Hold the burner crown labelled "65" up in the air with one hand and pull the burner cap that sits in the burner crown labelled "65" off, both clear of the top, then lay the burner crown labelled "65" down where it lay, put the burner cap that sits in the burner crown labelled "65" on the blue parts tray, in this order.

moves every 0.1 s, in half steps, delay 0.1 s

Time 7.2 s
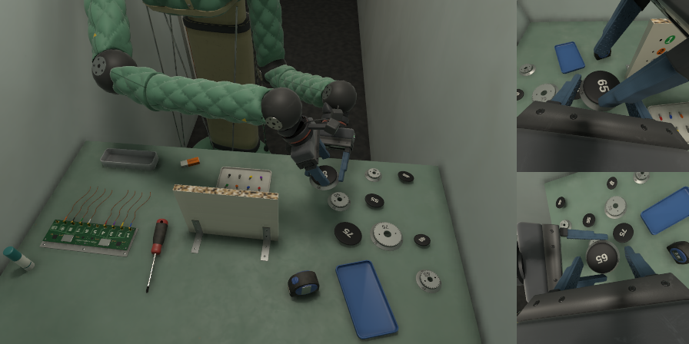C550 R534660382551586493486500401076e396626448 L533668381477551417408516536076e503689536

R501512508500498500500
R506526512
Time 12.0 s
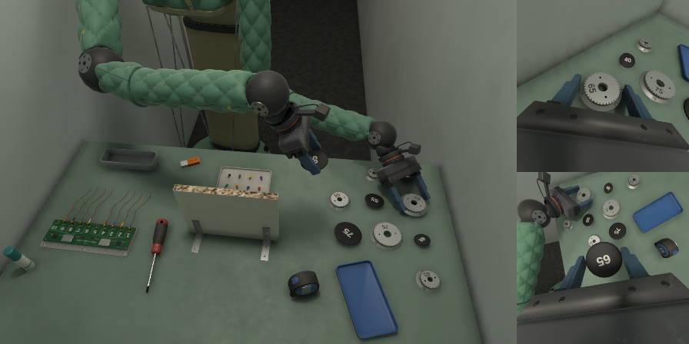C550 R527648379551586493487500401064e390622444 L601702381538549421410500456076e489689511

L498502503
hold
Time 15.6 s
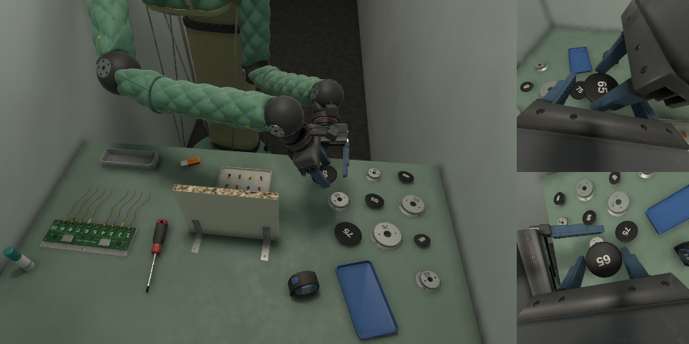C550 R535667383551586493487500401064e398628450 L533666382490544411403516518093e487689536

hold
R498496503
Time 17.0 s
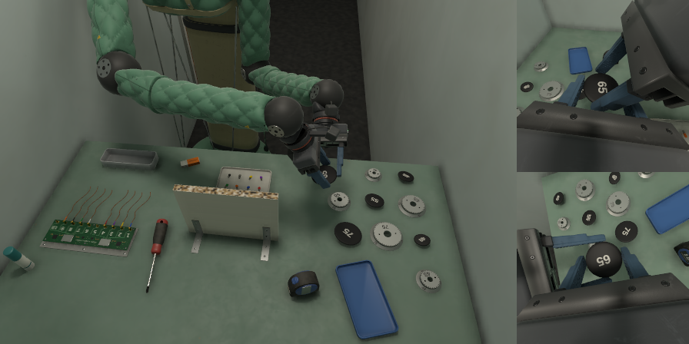C550 R535667383551586493487500401064e398629450 L533666382490544411403516518064e487689536

R499496504500500500510
R499496504500500500507
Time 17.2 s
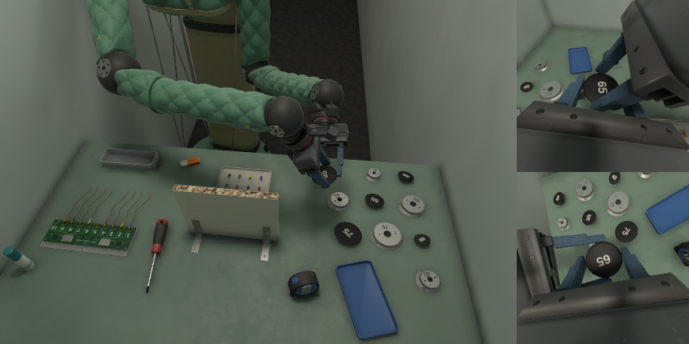C550 R535667383551586493487500401064e398629450 L533666382490544411403516518064e487689536

hold
hold
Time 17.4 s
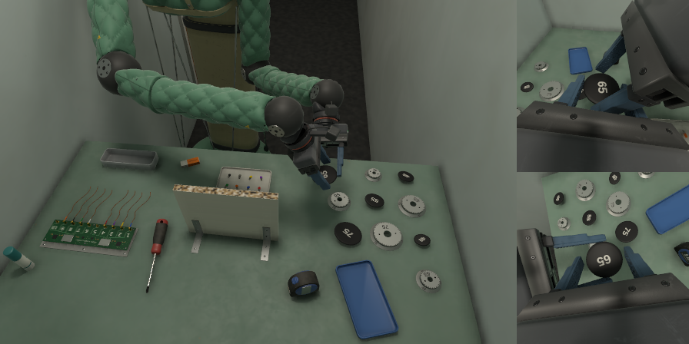C550 R535667383551586493487500401073e398629450 L533666382490544411403516518064e487689537

hold
hold
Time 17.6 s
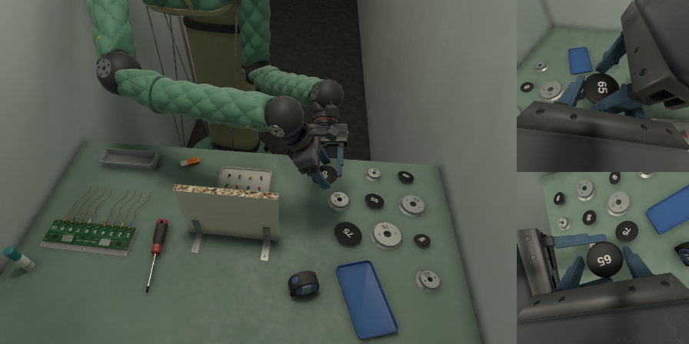C550 R535667383551586493487500401071e398629450 L533666382490544411403516518064e487689536

R496486502
R492466501
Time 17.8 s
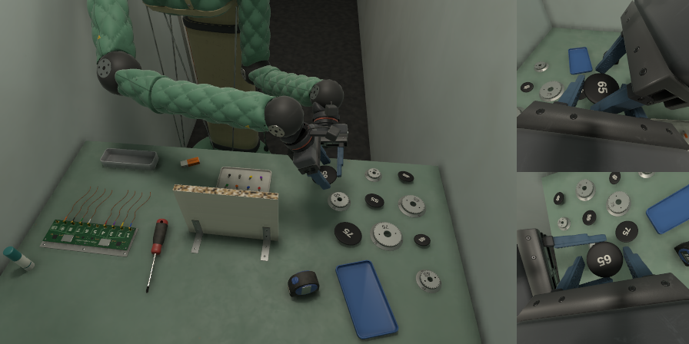C550 R535667383551586493487500401071e398629450 L533666382490544411403516518064e487689536

R478442493 L499496504
R461420482e474466475
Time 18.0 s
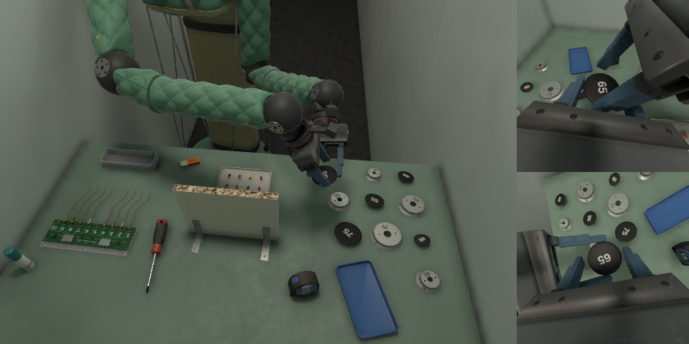C550 R534661383551586493487500401071e396627448 L533666382490544411403516518064e487689537

R446418475 L500500490502504501500
R443434476 L503504467500508503500
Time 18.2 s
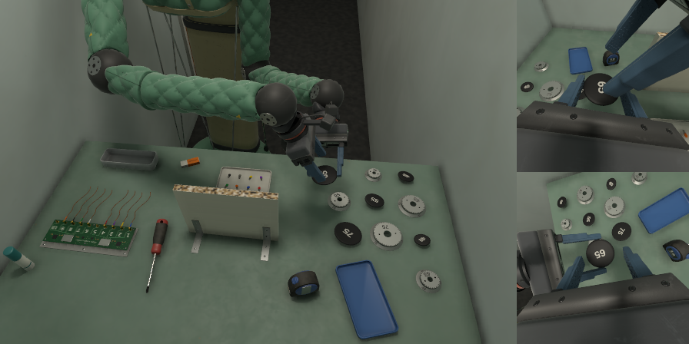C550 R528652380551586493486500401071e391623445 L533667381489544411403516519064e488689536

R455460483 L511512440502512504500
R479480494 L517518420503518505500
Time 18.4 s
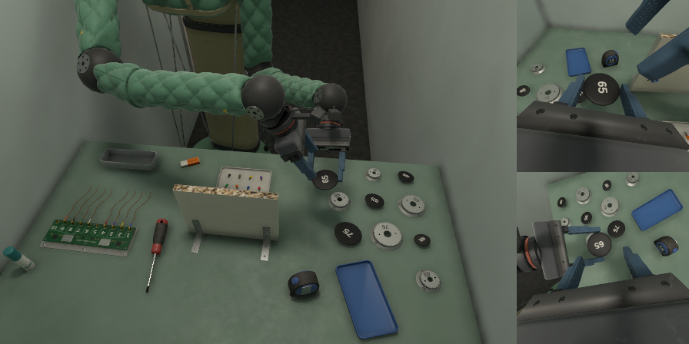C550 R524649378551586493486500401071e389623445 L534667377486544411404515522064e490690534

L523522409503522505500
L525520406503522505500e589488405
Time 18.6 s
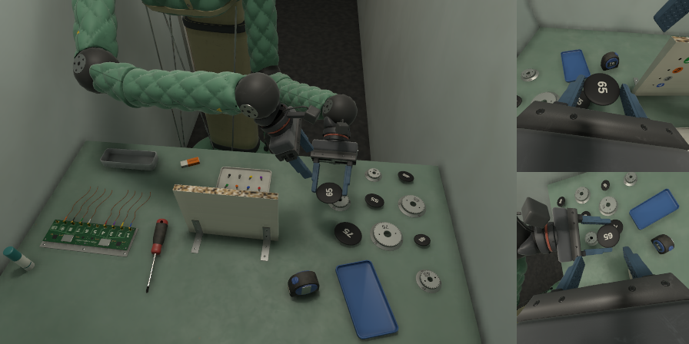C550 R522648377551586493487500401071e387622444 L536670368479545413405512529064e497690526

R499496504 L525520406503522505500
L525520406503522505500
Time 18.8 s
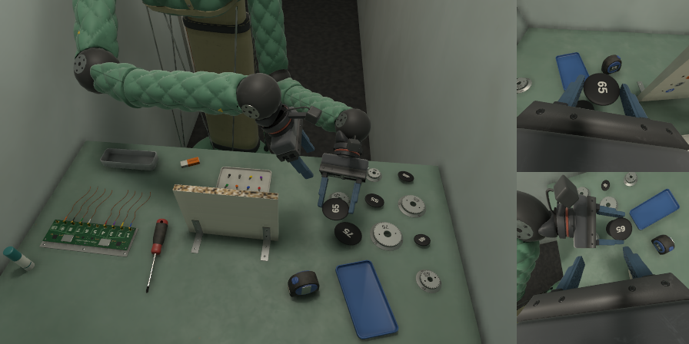C550 R523648377551586493486500401071e387622444 L539674355470546417408509538064e510688512

L527522407505524504500
L529522411505524504500
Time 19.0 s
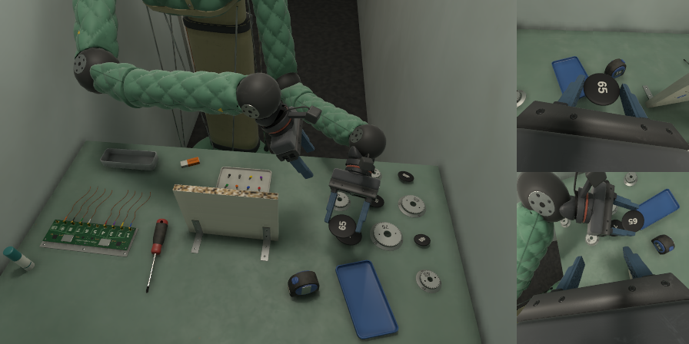C550 R523648377551586493486500401071e387622444 L542676345462547420412507546064e517685502

L533522409506524505500
L537522410506522505500
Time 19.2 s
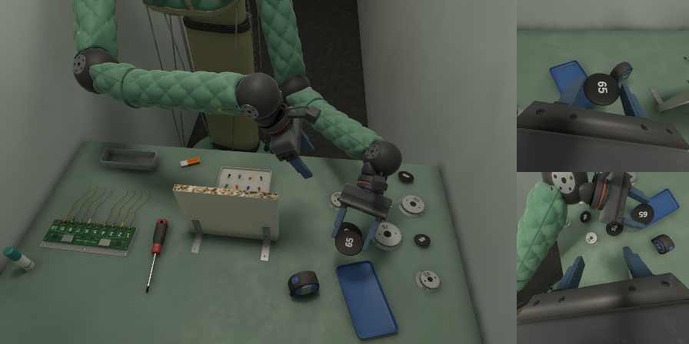C550 R522648377551586493486500401071e386622444 L544679337456547424415505552064e521683497

L536524414506522502500
R498496503 L536528421506522502500
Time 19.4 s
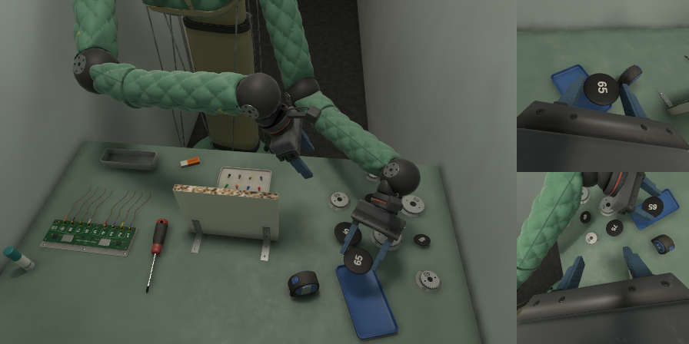C550 R523648377551586493487500401071e387622444 L549682325448548430421502561064e531676480

L529530444503516502500
L514534473502508501500
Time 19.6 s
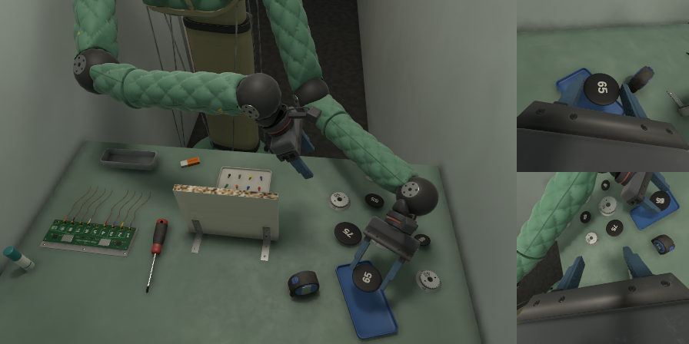C550 R523648377551586493487500401071e386622444 L552685319443549434424500565064e533673475

L501530496
L498514506
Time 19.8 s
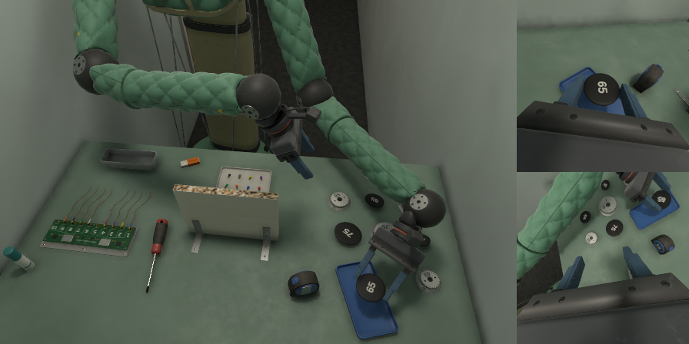C550 R523648377551586493487500401071e386622444 L553690317442549435426500567064e535670470

R499494504 L499502504
hold
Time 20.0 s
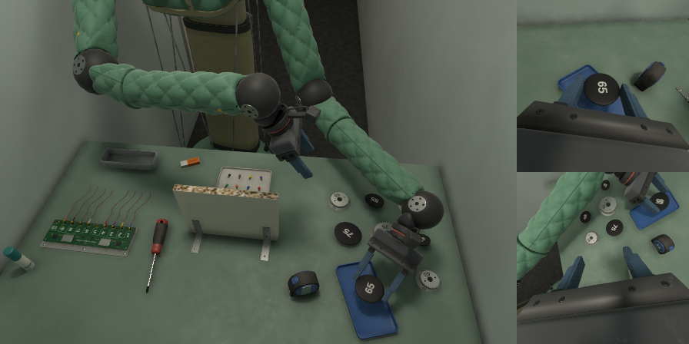C550 R522648377551586493486500401071e386622444 L553691318442549435425500567064e535670471

hold
hold
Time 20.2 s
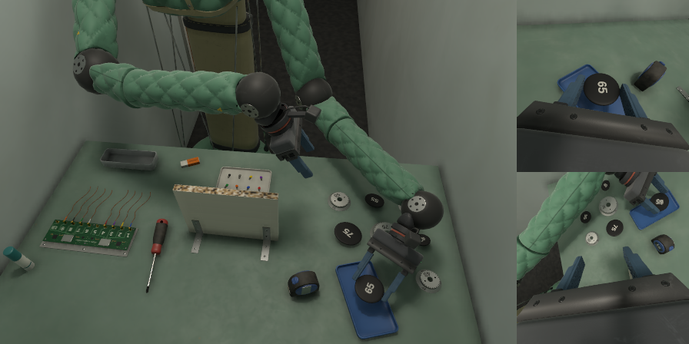C550 R523648377551586493487500401071e386622444 L553691317442549435425500567064e535670470

hold
L498516506
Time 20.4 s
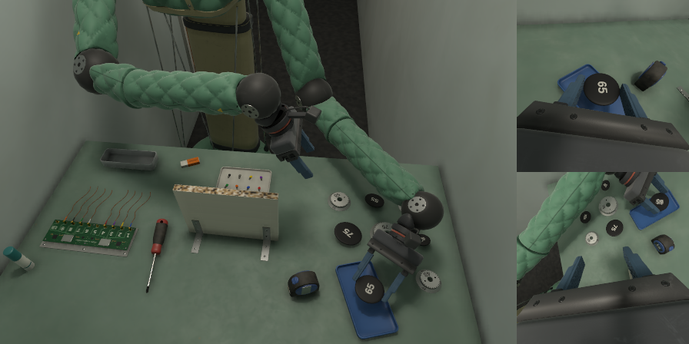C550 R523648377551586493487500401071e386622444 L553691317442549435425500567064e535670470

L497536508
L497544508
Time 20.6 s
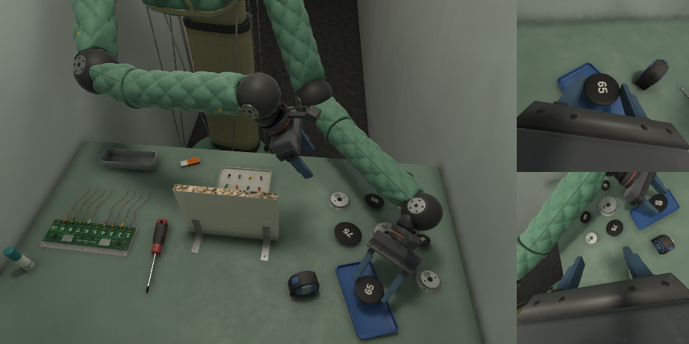C550 R523648377551586493487500401071e386622444 L553694318442549435425500567064e535670470

L495536506
L495526506
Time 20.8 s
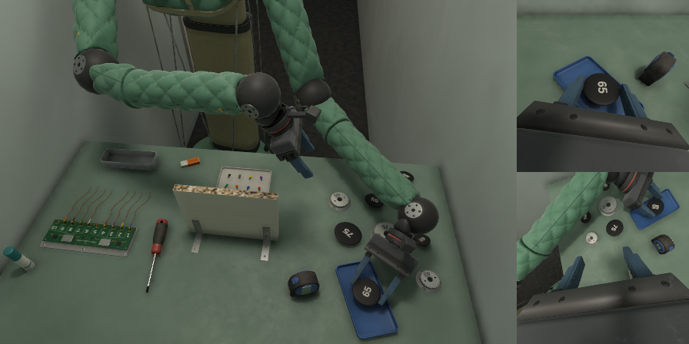C550 R523648377551586493487500401071e386622444 L553699318442549435425500567064e534671471

L498518506
R498496503
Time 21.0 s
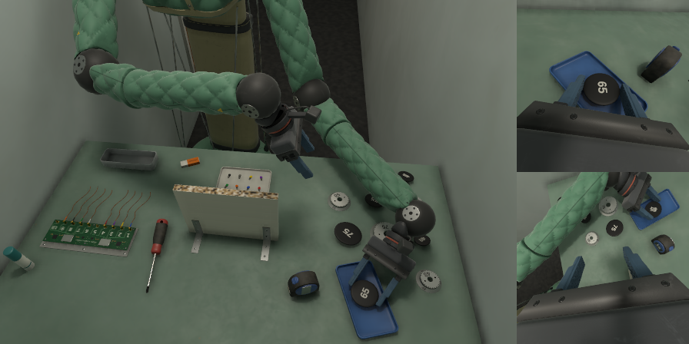C550 R523648377551586493487500401071e386622444 L553702319442549435425500567064e533671471

hold
L499498502
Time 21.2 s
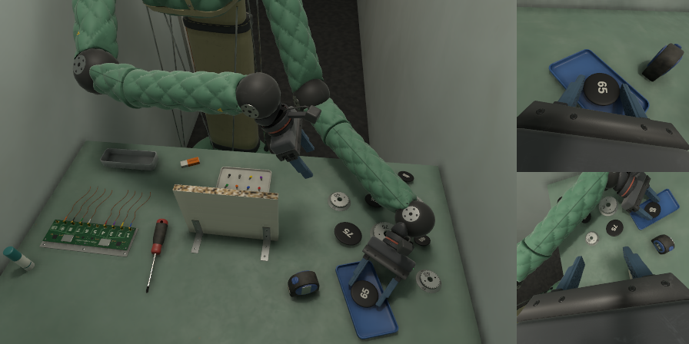C550 R523648377551586493487500401071e386622444 L553702319442549435425500567064e533671471

hold
L499498502501500498510
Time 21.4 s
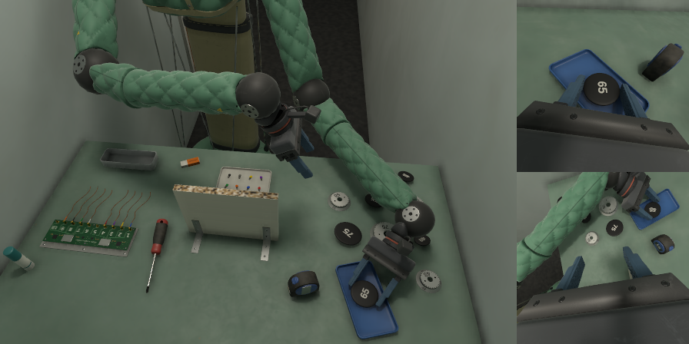C550 R523648377551586493487500401071e386622444 L553702319442549435425500567064e533671471

L499498502501500498507
hold
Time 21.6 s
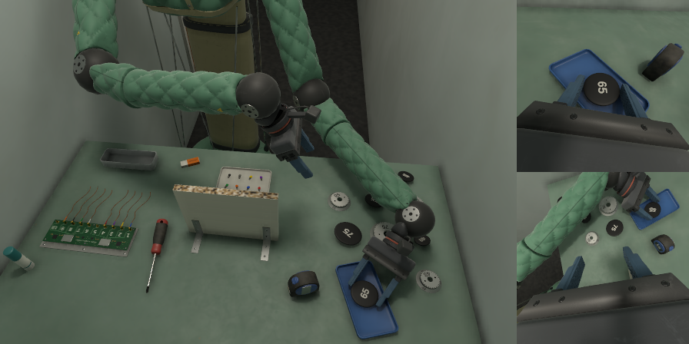C550 R523648377551586493487500401071e386622444 L553702319442549435425500567074e533671471

hold
hold
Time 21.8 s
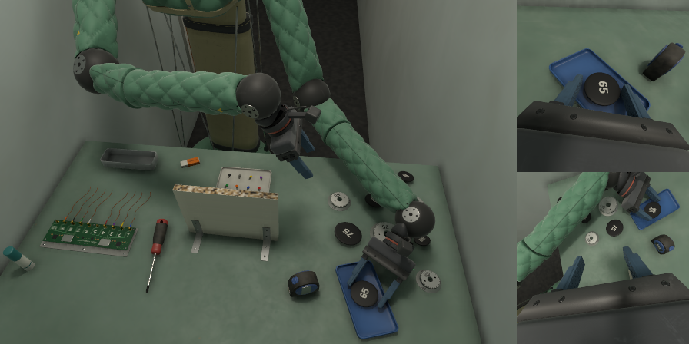C550 R523648377551586493487500401071e386622444 L553702318442549435425500567071e533671471

hold
L498492503
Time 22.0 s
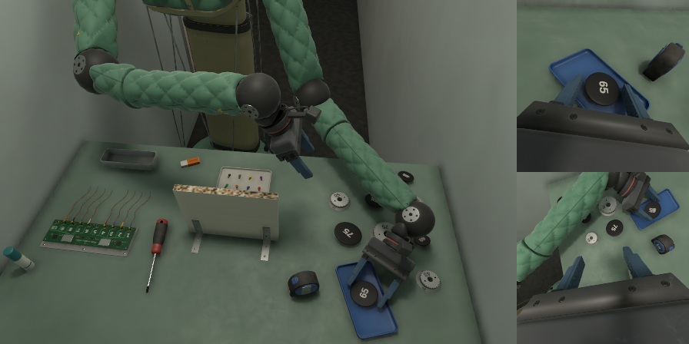C550 R523648377551586493487500401071e386622444 L553702319442549435425500567071e533671471

L498474503
L501452506
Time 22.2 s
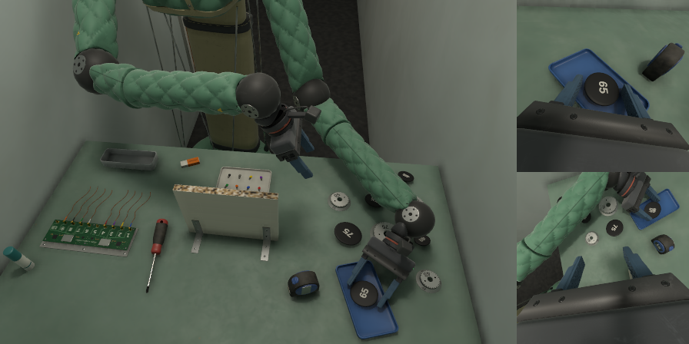C550 R523648377551586493487500401071e386622444 L553701319442550435425500567071e533671471

L512426517
L524410531
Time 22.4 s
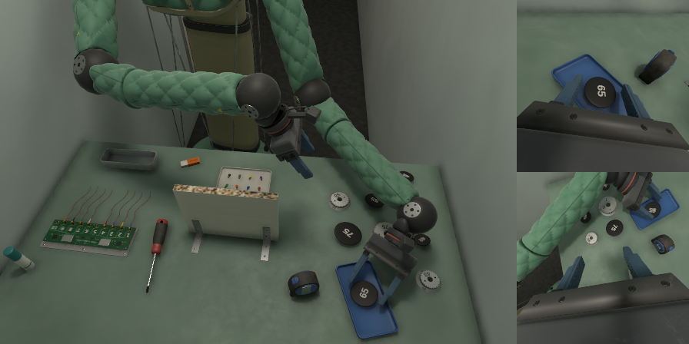C550 R523648377551586493487500401071e386622444 L554694320442550435425500567071e535671473

L530412536
L530424536
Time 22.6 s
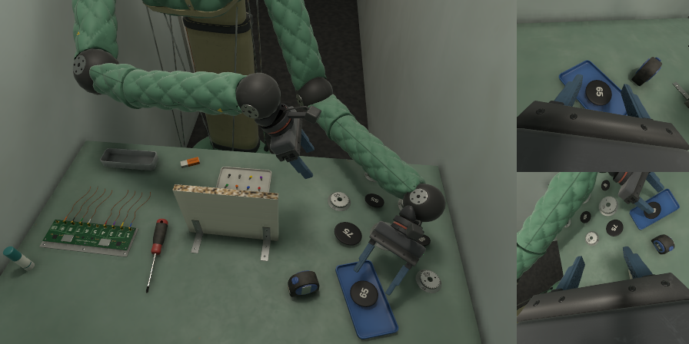C550 R523648377551586493487500401071e386622444 L556687323442550435425500566071e536671474

L516454522
L505480509
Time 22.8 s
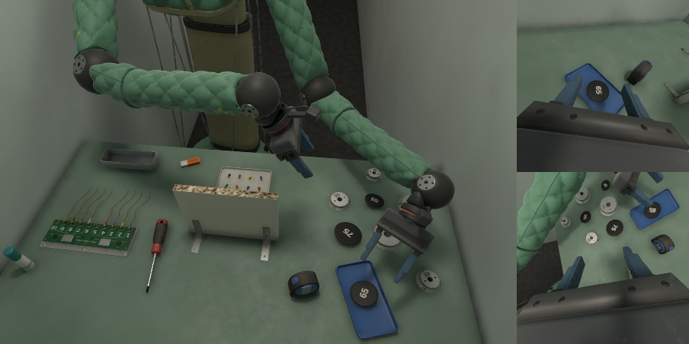C550 R523648377551586493487500401071e386622444 L559681326442550435425500566071e539671476

hold
hold
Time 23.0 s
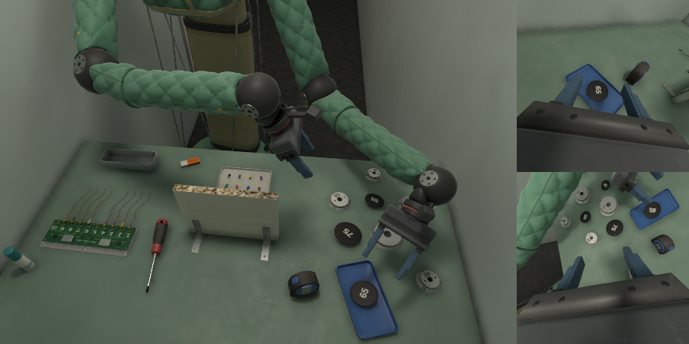C550 R523648377551586493487500401071e386622444 L559680326442550435425500567071e540671477

hold
hold
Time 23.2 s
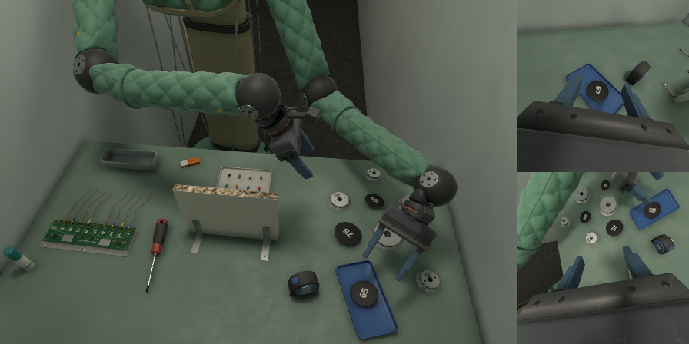C550 R523648377551586493487500401071e386622444 L559680326442550435425500567071e540671477

hold
hold
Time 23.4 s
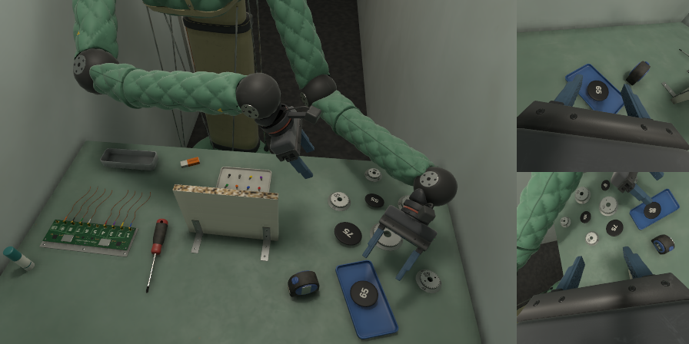C550 R523648377551586493487500401071e386622444 L559680326442550435425500567071e540671477

hold
hold
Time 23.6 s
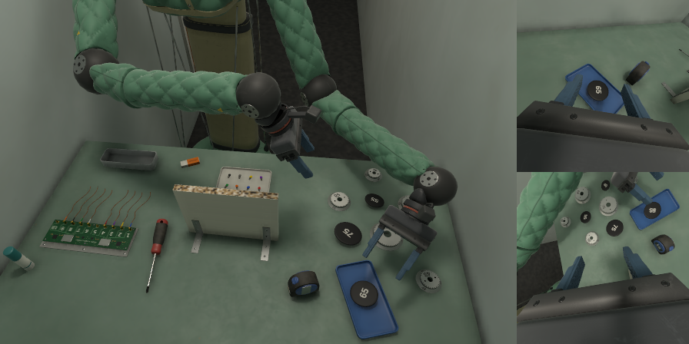C550 R523648377551586493487500401071e386622444 L559680326442550435425500567071e540671477

hold
hold
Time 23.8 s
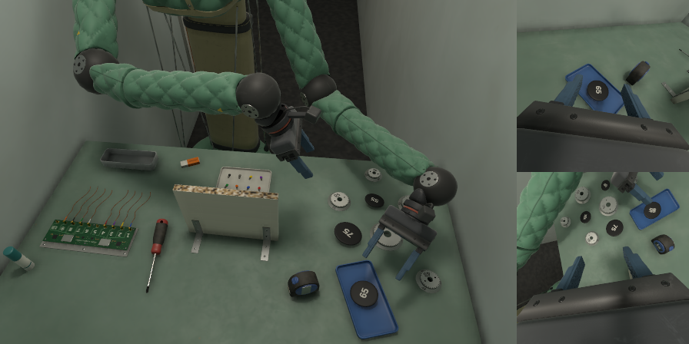C550 R523648377551586493487500401071e386622444 L559680326442550435425500567071e540671477

hold
hold
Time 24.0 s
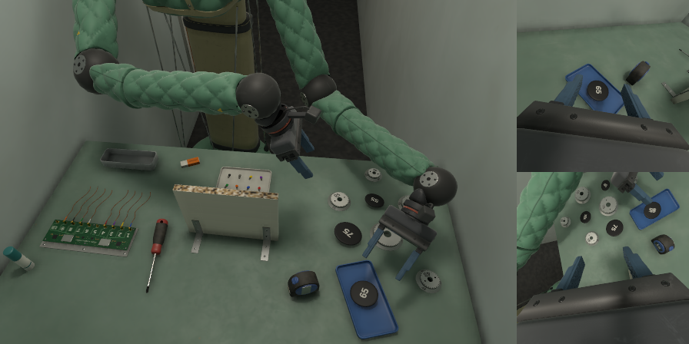C550 R523648377551586493487500401071e386622444 L559680326442550435425500567071e540671477

hold
hold
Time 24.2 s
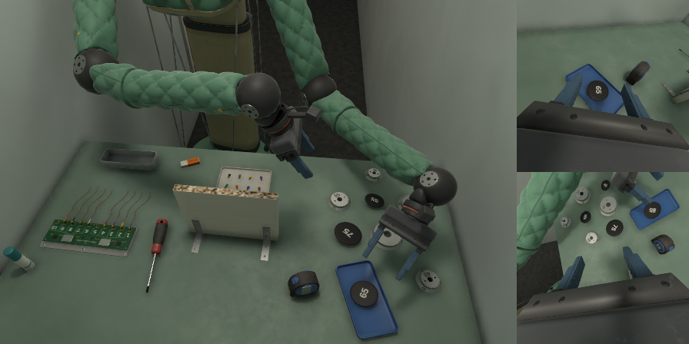C550 R523648377551586493487500401071e386622444 L559680326442550435425500567071e540671477

done
